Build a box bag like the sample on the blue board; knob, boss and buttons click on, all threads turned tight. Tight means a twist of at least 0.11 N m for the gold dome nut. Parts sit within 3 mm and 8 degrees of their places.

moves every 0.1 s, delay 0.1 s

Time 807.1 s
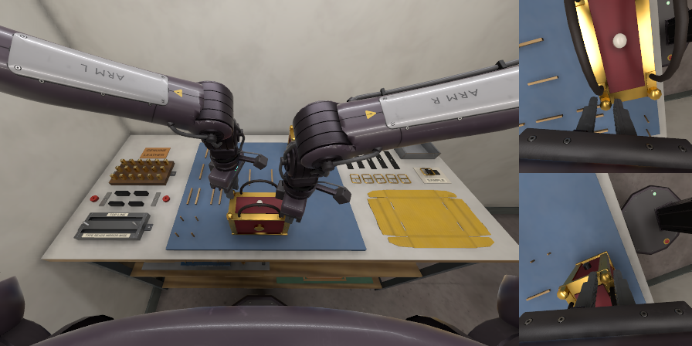C550 R520611308500600500477499403024e587515293 L479611327500600500477500403024e421507294 E500550

R499488499500444500500e497487493 L500489499500444500500
R500489499500445500500e497488493 L500489498500444500500
R500489499500445500500e498488492 L500489499500444500500
R500491499500444500500e497489493 L500492499500445501500
R500496499500444500500e496490495 L500496499500445501500
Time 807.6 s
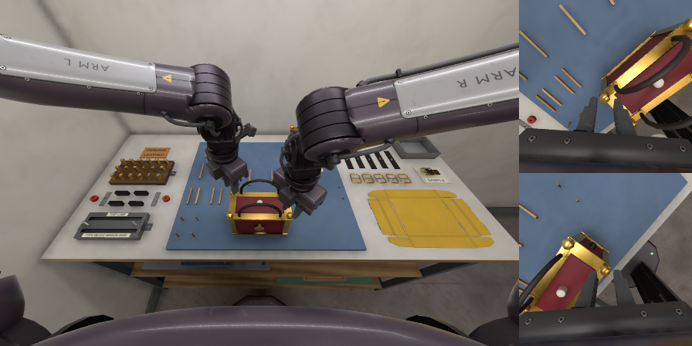C549 R520605308500600499575500433024e586507289 L479605327501600500575499434024e416511294 E500550

R500499499500444500500e495491496 L500499499500444500500
R500500499500445500500 L500500499500444500500e499505503
R500500499500445501500 L500499499500444500500e502500501
R500499499500444501500 L500499499500445500500
R500502498501444500500 L500502498500445500500e502500501
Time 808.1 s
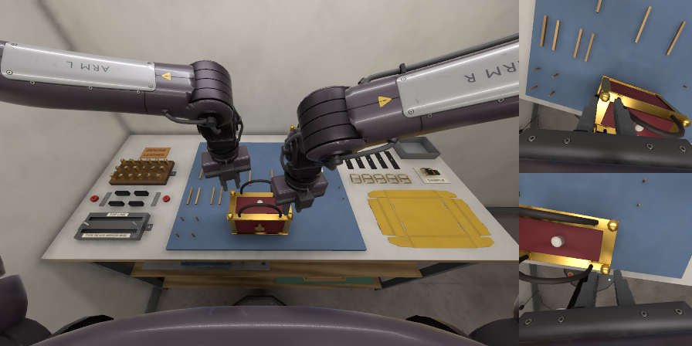C549 R520605308500600499590500543024e583501285 L479605327500600500590500543024e414515296 E500550

R499506499501444500500 L500507499500444500500
R500509499500445500500e490494499 L500509499500444500500e501510506
R500510499500445500500e489494499 L500511499499444500500e502507505
R500510499500444500500e489495500 L499510499500444500500e503504504
R500510499500444500500 L500510498500444500500e501509505
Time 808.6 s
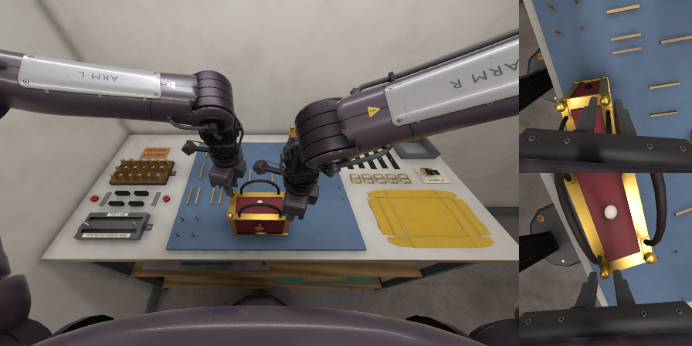C550 R520610308500600500505500600024e578498284 L479610327500600500505500600024e415517298 E500550

R500508499500445500500e497504505 L500508498500445500500e500511505
R500504499500444500500 L500504499500445500500e502504503
R501501499500457501500 L500501499500457500500e502500501
R501500498500480500500 L500499499500480500500
L500499498500495500500
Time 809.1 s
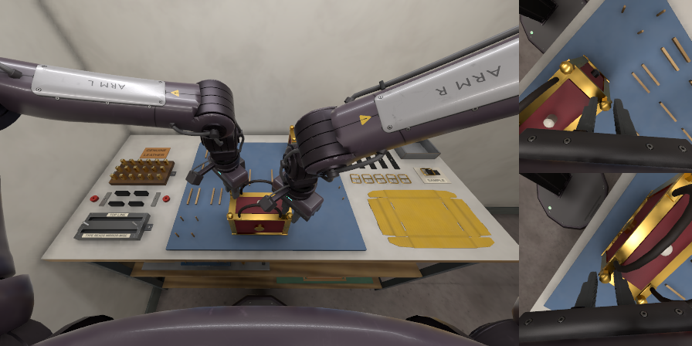C550 R520613308500600500431500573024e576497284 L479613327500600500431500573024e414519299 E500550

R499499499500500500500
L500500499
hold
hold
L501499499
hold
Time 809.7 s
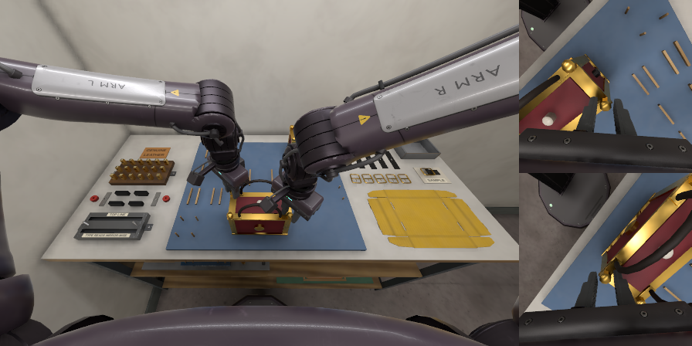C550 R520613308500600500430500572024e576497284 L479613327500600500430500572024e414519299 E500550

hold
hold
R500500499500500500476 L500500499500500500476
R501500499500504500500 L500500498500504500500
R501500499500524500500 L500500498500524500500
R500500499500544500500 L500500499500545500500e505492498
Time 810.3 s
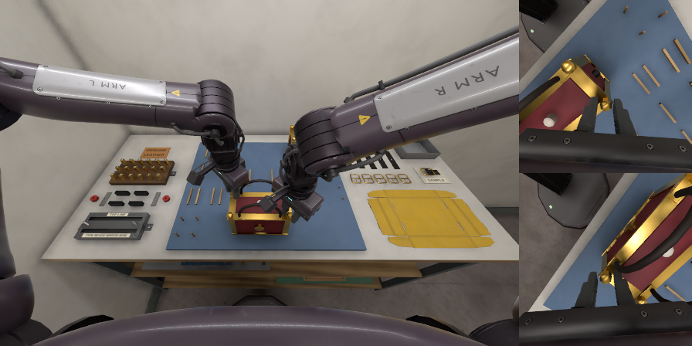C550 R520613308500600500443500582024e577498285 L479613327500600500442500582017e415519299 E500550

R500500499500553500500 L501500498500554500500
R501500499500555500500 L501500498500555500500
R500500499500556500500e506510507 L501500499500556500500e507489497
R500499499500556500500 L501500499500556500500
R500499499501556500500 L501500499500556500500e509488496
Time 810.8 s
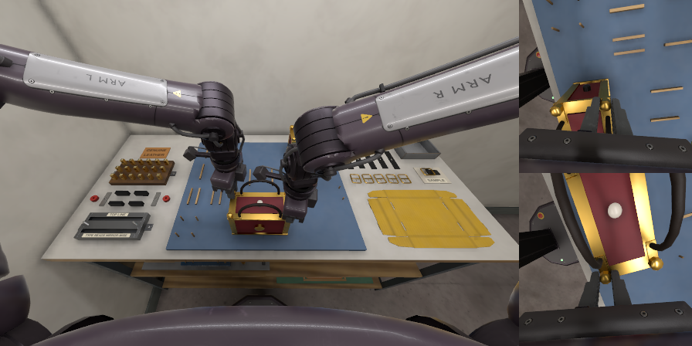C549 R520613308500600499533501594017e581503288 L479613327500600500533500594017e417514297 E500550

R500499499501556500500 L501500499500556500500
R500499499500556500500e504509505 L501500499500556500500
R500499500500555500500 L501500499500556500500
R500499500500555500500 L501500498500555500500
R500499500500556500500e503510505 L501500498500556500500e505496499
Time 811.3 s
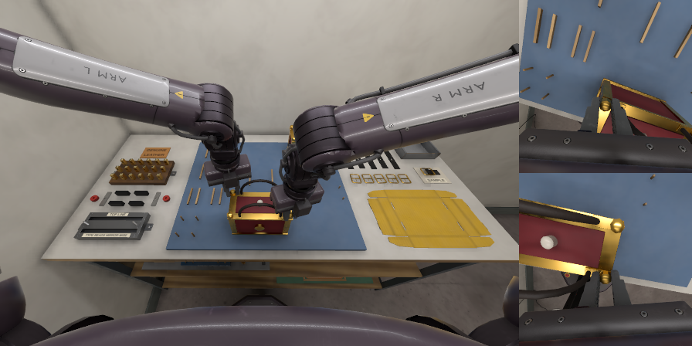C549 R520613308500600500600500506016e585509291 L479613327500600500600500506017e422506294 E500550

R500499500500556500500 L501500498500556500500
R501499500500556500500 L501500498500556500500e502500501
R501499500500556500500 L501500498500556500500e499504503
R501499500499556499500 L501500498500556500500e501502502
R501499499500556499500 L501500499500555500500e501501502
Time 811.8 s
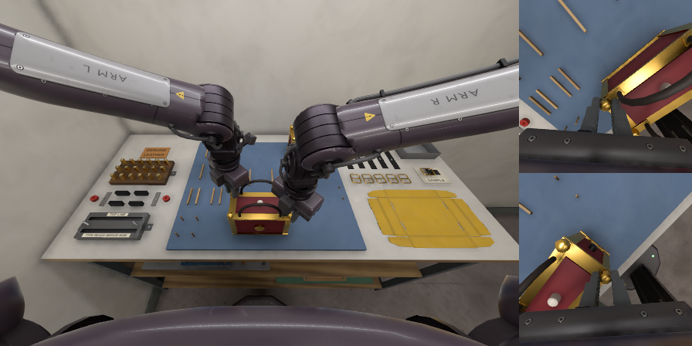C549 R520613308499600500562500421016e587514293 L479613327500600500561500421017e422506293 E500550

R501499499500556499500 L501500499500555499500e501501502
R501499499500556500500 L501500499500556499500e501501501
R501499499500556500500 L501500499500556500500e501502501
R501499499500555500500 L501500499500556500500e501502501
R501499499500551500510 L501500499500552500510e501502502
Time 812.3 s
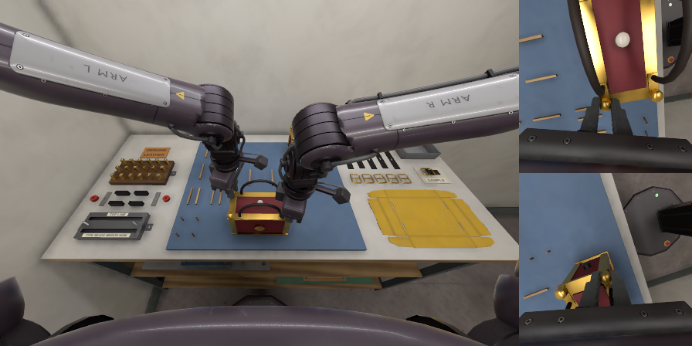C550 R520613308500600500451500413016e589519295 L479613327500600500451500413017e422505293 E500550

R501499499500532500508 L501500499500532500507
R501499499500511500500
hold
R501499498500500500500
R500500498
